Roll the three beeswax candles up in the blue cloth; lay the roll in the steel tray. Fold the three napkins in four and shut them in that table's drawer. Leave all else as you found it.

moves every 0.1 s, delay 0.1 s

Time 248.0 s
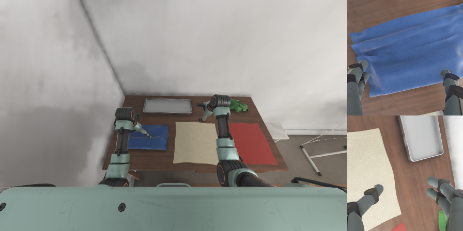C554 R549657368484591537522466592079t500451646i512547647m488547647e563624269 L448672335503600505598498478126t500575646i512426646m488426646e451629254 E500555

L508508496498488501500
L509508496498488501500
L508507496498489501500
L507506497498490501500
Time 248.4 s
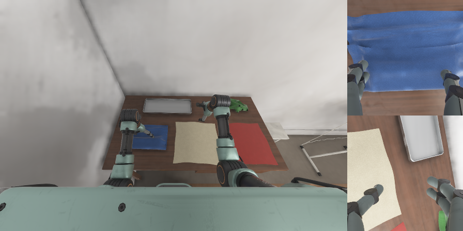C554 R549657368484592537522466592079t500451646i512547647m488547647e563624269 L450675333501600503600499495126t500575646i512426646m488426646e455628253 E500555

L506506498498491501500
L506505498499492501500
L504503498
L503501498500499500500
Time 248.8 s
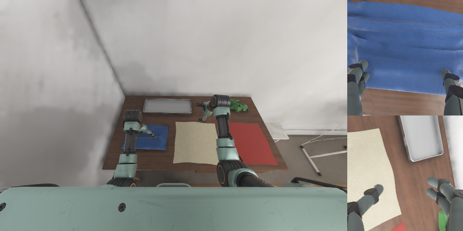C554 R549658368484592537522466592079t500451646i512547647m488547647e563624269 L452677332500600500600500508126t500575646i512426646m488426646e457628253 E500555

hold
hold
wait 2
L502502500
hold
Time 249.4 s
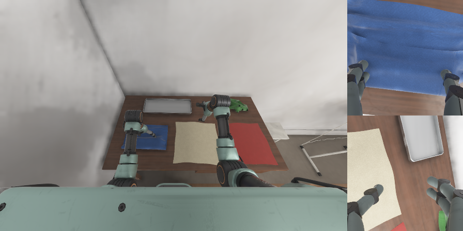C554 R549657368484591537522466592079t500451646i512547647m488547647e563624269 L452677333500600500600500508126t500575646i512426646m488426646e457628254 E500555

L502502499
hold
L502501499
hold
L502501499
L501503498
L501505497
